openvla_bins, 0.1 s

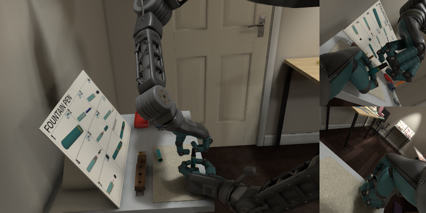R 103 141 788, 10 90 43, 98 -17 13, 13, tips 18 27 107, 18 67 108, 6 44 74, -10 40 66. L 98 165 814, -19 -43 88, 98 -14 14, 3, tips 18 -33 107, 19 -58 108, 6 -45 63, -10 -43 56. Base. Camera 559, -6 -90 -44

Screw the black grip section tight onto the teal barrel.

128 128 128 127 124 135 37 128 128 128 128 128 128 128 128 128 128 128 128 128 128 128 128 128 128 0 128 128 128 128 128 128 128 128 128 128 128 128 128 128 128
